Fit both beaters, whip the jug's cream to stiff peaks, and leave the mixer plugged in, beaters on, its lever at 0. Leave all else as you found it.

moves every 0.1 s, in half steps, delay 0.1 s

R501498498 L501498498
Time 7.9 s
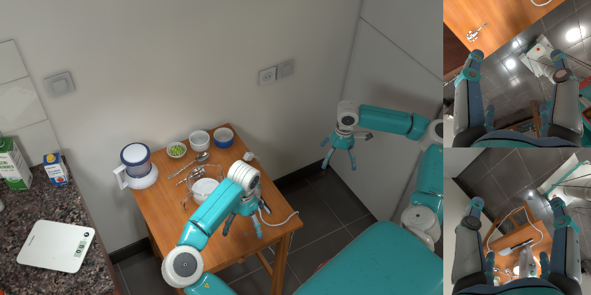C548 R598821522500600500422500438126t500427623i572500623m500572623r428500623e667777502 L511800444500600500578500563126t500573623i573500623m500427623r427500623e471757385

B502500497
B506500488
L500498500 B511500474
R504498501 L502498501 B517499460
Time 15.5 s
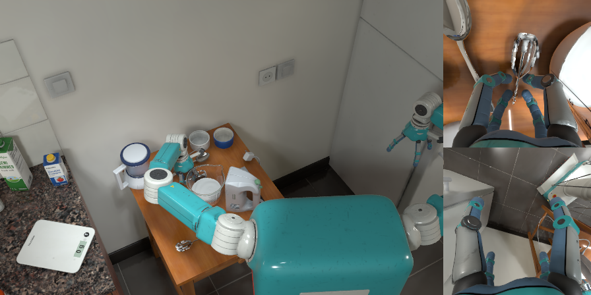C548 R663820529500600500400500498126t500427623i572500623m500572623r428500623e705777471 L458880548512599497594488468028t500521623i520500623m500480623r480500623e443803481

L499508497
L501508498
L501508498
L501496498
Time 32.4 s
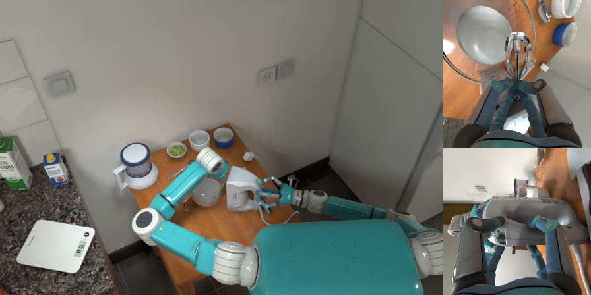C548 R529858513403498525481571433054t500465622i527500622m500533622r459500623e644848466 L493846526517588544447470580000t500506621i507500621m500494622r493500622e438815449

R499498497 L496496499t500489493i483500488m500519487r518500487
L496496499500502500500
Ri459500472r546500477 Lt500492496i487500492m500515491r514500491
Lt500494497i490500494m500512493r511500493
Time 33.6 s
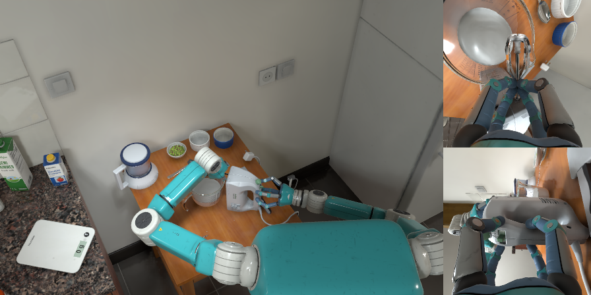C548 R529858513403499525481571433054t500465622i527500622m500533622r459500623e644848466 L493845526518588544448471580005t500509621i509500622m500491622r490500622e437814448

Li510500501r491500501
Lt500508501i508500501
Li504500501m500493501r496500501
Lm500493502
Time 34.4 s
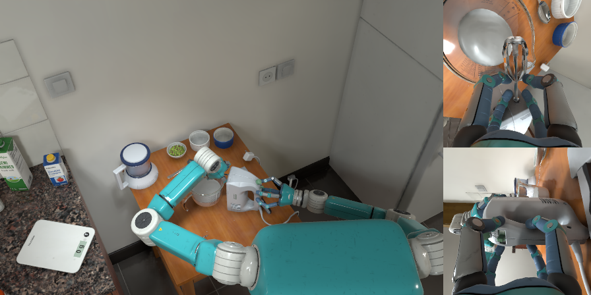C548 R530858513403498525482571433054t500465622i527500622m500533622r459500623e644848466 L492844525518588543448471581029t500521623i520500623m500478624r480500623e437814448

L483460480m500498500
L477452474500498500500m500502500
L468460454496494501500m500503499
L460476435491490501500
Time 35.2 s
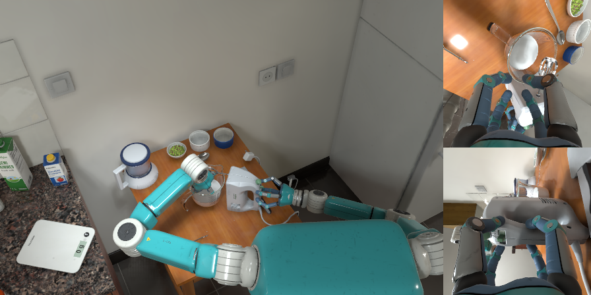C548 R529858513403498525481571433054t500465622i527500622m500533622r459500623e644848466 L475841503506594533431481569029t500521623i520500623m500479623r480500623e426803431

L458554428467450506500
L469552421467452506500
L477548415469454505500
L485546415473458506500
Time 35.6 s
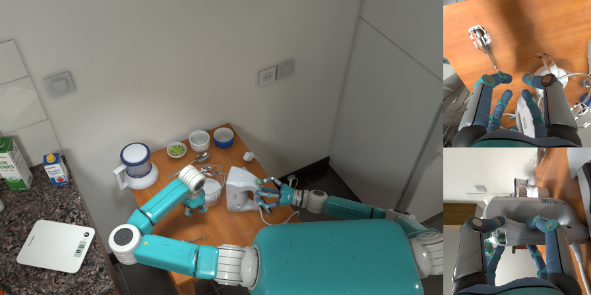C548 R529858513403498525481571433054t500465622i527500622m500533622r459500623e644848466 L468852488496599512412491547028t500521623i520500623m500479623r480500623e425802427

L492550432480468504500
L496552453485478501500
L500542475491488501500
L501530492
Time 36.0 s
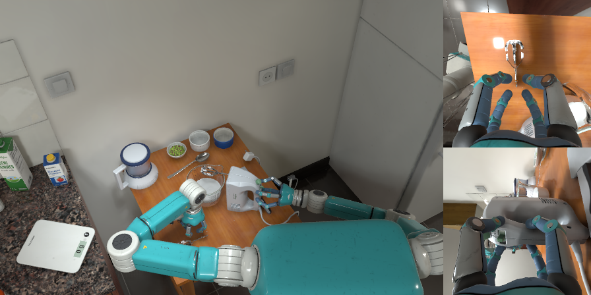C548 R529858513403498525481571433054t500465622i527500622m500533622r459500623e644848466 L467864474492600496404494527028t500521623i520500623m500479623r480500623e424804422

L500516500
hold
L500498500
hold
hold
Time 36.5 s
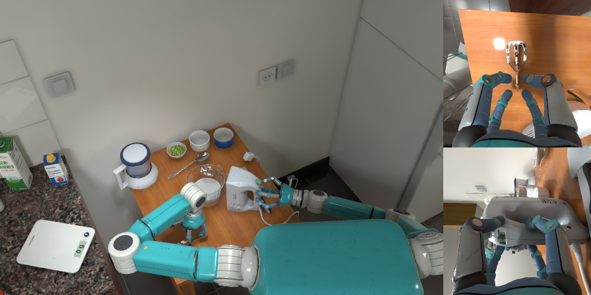C548 R529858513403498525481571433054t500465622i527500622m500533622r459500623e644848466 L467866474492600496404493527028t500521623i520500623m500479623r480500623e424806422

L500508500
L502520501
L505534504500498500500
L505540504
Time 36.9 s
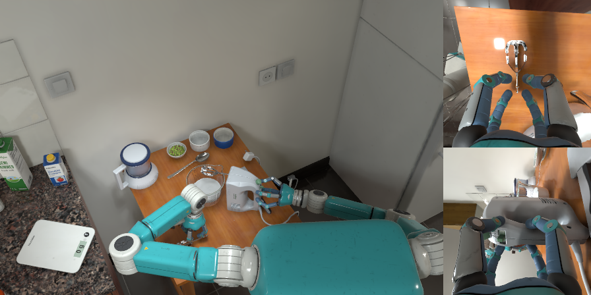C548 R529858513403498525481571433054t500465622i527500622m500533622r459500623e644848466 L467870475492600496404493527028t500521623i520500623m500479623r480500623e425809422

L502540501500498500500
L498536499
L499528497
L499520497
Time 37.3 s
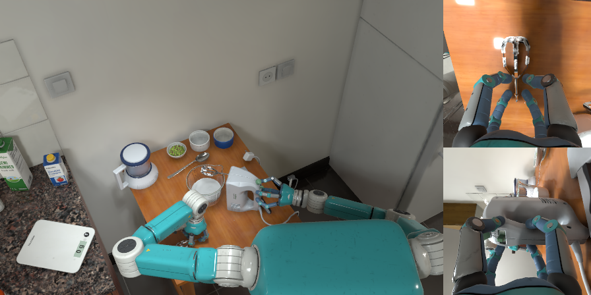C548 R529858513403498525481571433054t500465622i527500622m500533622r459500623e644848466 L467879475492600495404493526028t500521623i520500623m500479623r480500623e426814422

L501510498
L500502500
hold
hold
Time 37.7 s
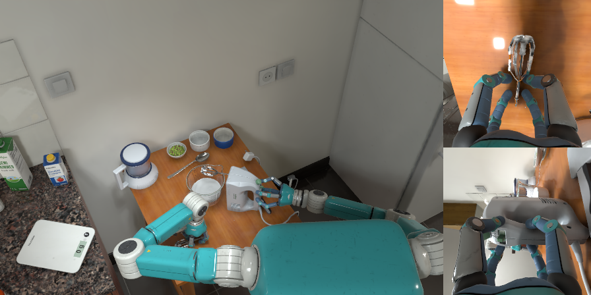C548 R529858513403498525481571433054t500465622i527500622m500533622r459500623e644848466 L467880475492600495404493526028t500521623i520500623m500479623r480500623e426815422

hold
L501500498
L499504497
L499506497
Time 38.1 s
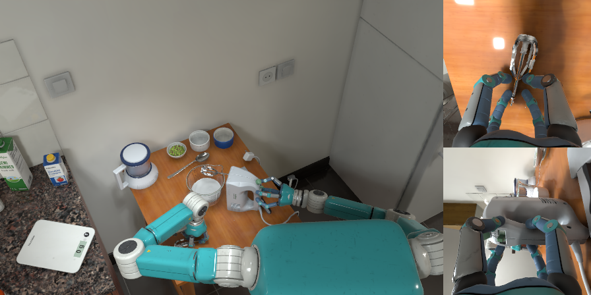C548 R529858513403498525481571433054t500465622i527500622m500533622r459500623e644848466 L467881475492600495404493526028t500521623i520500623m500479623r480500623e426815422

L500508500
L500508500
L500508500
R500498500500500500500 L501498498
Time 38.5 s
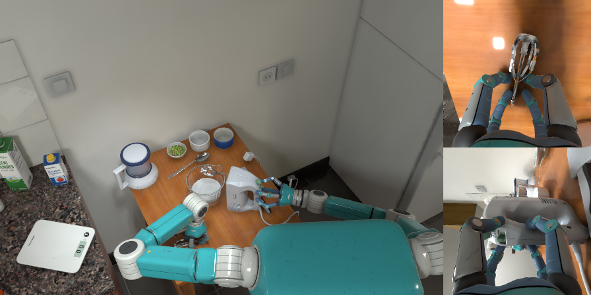C548 R529858513403498525481572433054t500465622i527500622m500533622r459500623e644848466 L467882475492600496404493526028t500521623i520500623m500479623r480500623e426816422

L499496497r498500501
hold
hold
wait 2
L501496498506508502500t500496500i495500500m500505500r505500500
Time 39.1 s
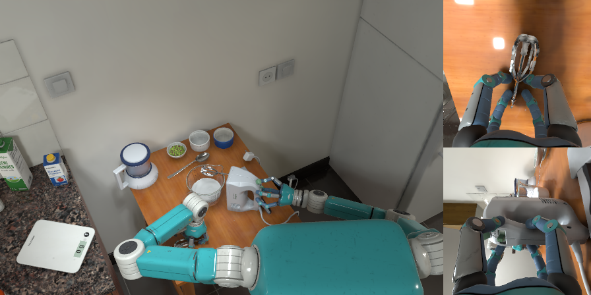C548 R529858513403498525481572433054t500465622i527500622m500533622r459500623e644848466 L467882475492600495404493526028t500521623i520500623m500479623r480500623e426816422

L503494497509518505500
L504494495509522505500m500505500r506500500
L501494496509520505500t500496501i495500500m500505500r506500500
L501494498508514502500t500496501i495500500m500505500r506500500
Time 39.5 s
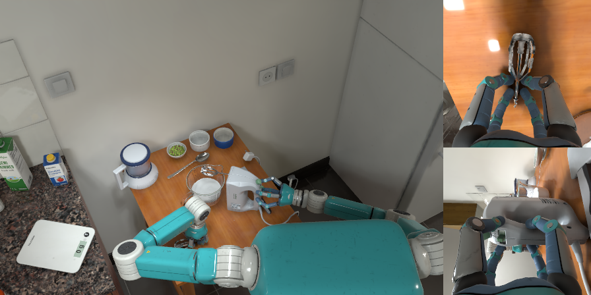C548 R529858513403498525481572433054t500465622i527500622m500533622r459500623e644848466 L467881475488599503409488539019t500517623i516500623m500484623r485500624e425814420

L501496498t500496500i495500500m500505500r506500500
L501498498500500500500t500494500i495500500m500505500r506500500
L500498500t500494500i495500500m500505500r506500500
Lt500495500i494500500m500502500r501500499
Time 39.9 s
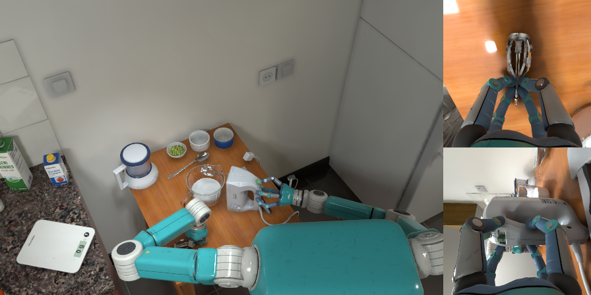C548 R529858513403498525481572433054t500465622i527500622m500533622r459500623e644848466 L468881475488599505409487541009t500511624i511500624m500489624r490500624e425814420

Lt500494497i490500495m500510495r510500494
Lt500483488i474500481m500526481r527500480
Lt500475479i465500466m500536467r536500467
Lt500481485i472500476m500529476r530500475
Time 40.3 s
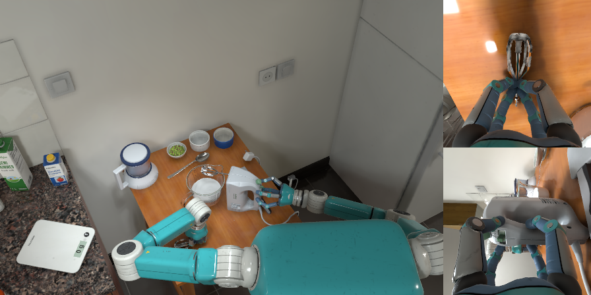C548 R529858513403498525481572433054t500465622i527500622m500533622r459500623e644848466 L468881475488599505409487540001t500507622i507500622m500492622r493500622e425814420

Lt500486490i478500483m500523483r525500482
Lt500487491i479500484m500522484r524500483
Lt500488492i480500486m500520486r522500485
Lt500492495i486500491m500515490r516500490
Lt500497498i492500495m500509495r510500494
Lt500498499i495500497m500506497r508500496
hold
L501490498
L499476497m500507496
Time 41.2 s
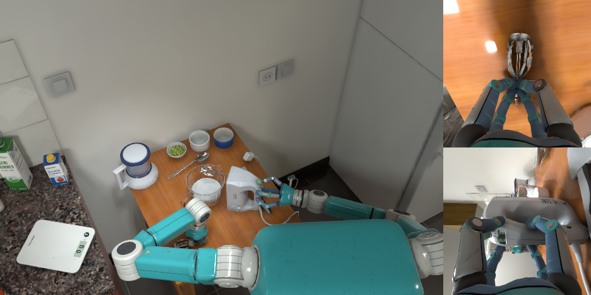C548 R529858513403498525481572433054t500465622i527500622m500533622r459500623e644848466 L468881475488599505409487540003t500508622i508500622m500492623r493500623e425814420

L499454504
L503432511498502499500
L505416531496504499500
Ri459500471m501457474 L506410554495508496500
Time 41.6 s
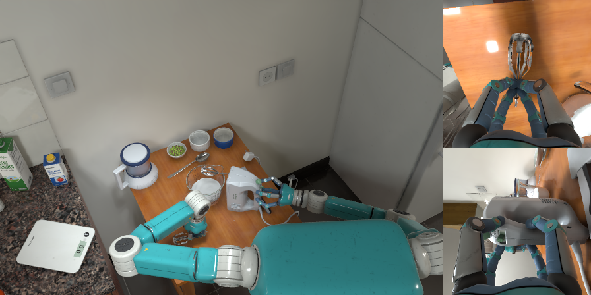C548 R529858513403498525481572433054t500465622i527500622m500533622r459500623e644848466 L468870477488599504410488542003t500508622i508500622m500492623r493500623e424809421

Rm501457474 L510408575489516494500
Rm501457474 L515412585483524493500e532486592
Rm501457474 L516422589478532491500e539468601
Rm501457474 L514432593474540490500e550454606
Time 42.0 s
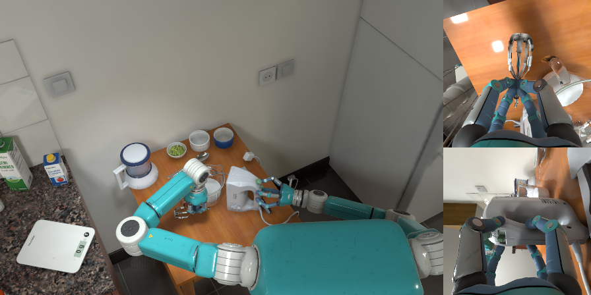C548 R529858513403498525481572433054t500465622i527500622m500533622r459500623e644848466 L470851493493600496416496555003t500508622i508500622m500492623r493500623e428805436

Rm501457474 L513448590473544487500e556454600
Rm501457474 L512466581471544486500e563462592
Rm501457474 L515486572474538490500e568472583
Rm501457474 L524502564482528492500e569480572
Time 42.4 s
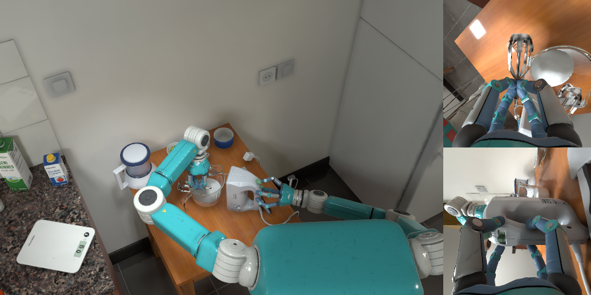C548 R529858513403498525481572433054t500465622i527500622m500533622r459500623e644849466 L474842513497596473441520578003t500508622i508500622m500492623r493500623e444795462

Rm501457474 L526512550491516495500e558486554
Rm501457474 L523512534e540486534
Rm501457474 L514508517502502501500e520488517
Rm501457474 L506504506
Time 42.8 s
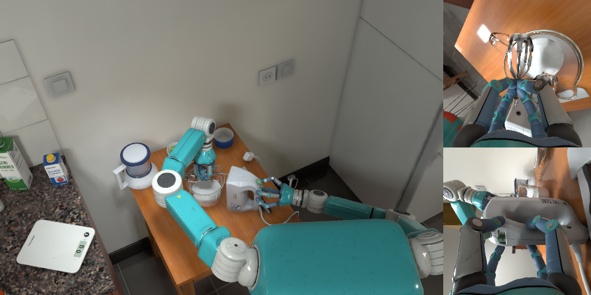C548 R529858513403498525481572433054t500465622i527500622m500533622r459500623e644848466 L479845521497595469447525581003t500508622i508500622m500492623r493500623e453793469

Rm501457474 L502500501
Rm501457474
Rm502457474
Rm502457474
Rm502457474
Rm502457474 L503498499498500499500
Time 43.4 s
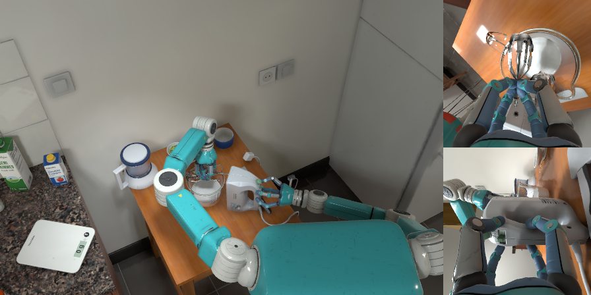C548 R529858513403498525481572433054t500465622i527500622m500533622r459500623e644849467 L479845521497595469447525581003t500508622i508500622m500492623r493500623e453792470

Rm502457474 L507498498497500501500
Rm502457474 L509498497e505490504
Rm502457474 L510498495497500503500e509484505
Rm502457474 L510496495
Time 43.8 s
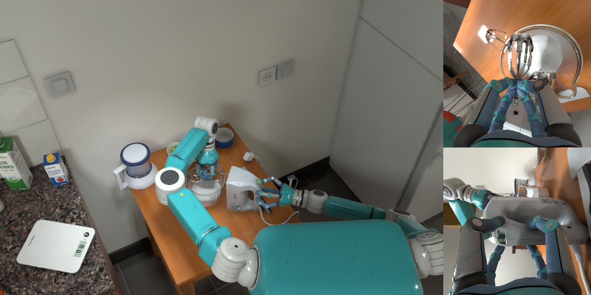C548 R529858513403498525481572433054t500465622i527500622m500533622r459500623e644848466 L481845521496594467447526581003t500508622i508500622m500492623r493500623e455790471

Rm502457474 L512498495497498501500
R499498497m502457474 L510500495497498503500
Rm502457474 L510498495497500503500
Rm502457474 L512496495497500501500e508492507
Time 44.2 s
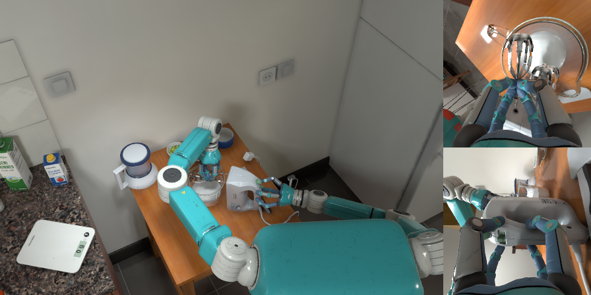C548 R529858513403498525481572433054t500465622i527500622m500533622r459500623e644848466 L483845520494594465446526580003t500508622i508500622m500492623r493500623e457790472

Rm502457474 L512496495497500501500e512486510
Rm502457474 L509496497497500503500e509492505
Rm502457474 L509498497e507498504
Rm502457474 L510500495e506500506
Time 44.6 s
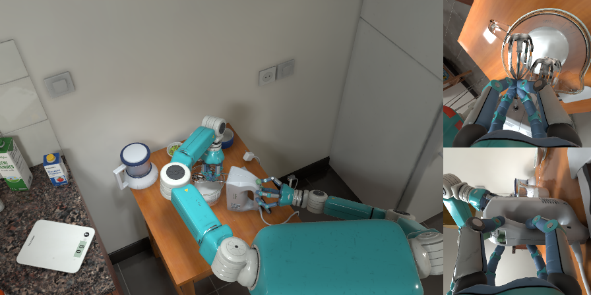C548 R529858513403498525481572433054t500465622i527500622m500533622r459500623e644849466 L485846520493593463446527579003t500508622i508500622m500492623r493500623e458789473

Rm502457474 L511496497
Rm502457474 L510496495
Rm502457474 L510498495
Rm502457474 L510498495
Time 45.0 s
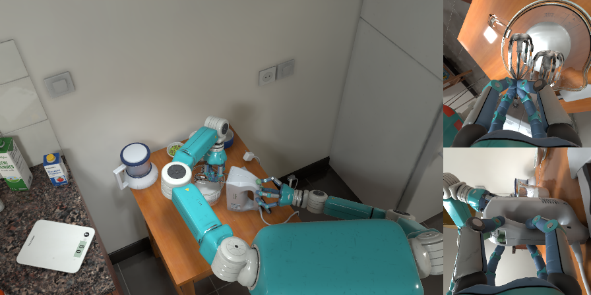C548 R529858513403498525481572433054t500465622i527500622m500533622r459500623e644848466 L487845519493593463446527579003t500508622i508500622m500492623r493500623e459788474

Rm502457474 L512498495
Rm502457474 L512496495
Rm502457474 L514496496
R501498498500500500500m502457474 L500496500500500500500i493500496
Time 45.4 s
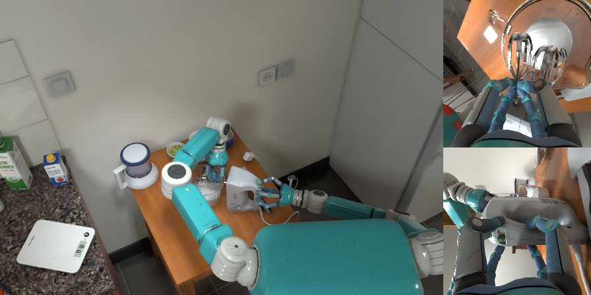C548 R530858513403498525481572433054t500465622i527500622m500533622r459500623e644848466 L489846518492593463445527579002t500508622i508500622m500492622r493500623e459788474

Rm502457474 Lt500496498i492500496m500508496r510500495
Rm502457474 Lt500495497i491500495m500509495r511500494
Rm502457474 Lt500494497i490500494m500511494r512500493
Rm502457474 Lt500493496i488500493m500512492r513500492
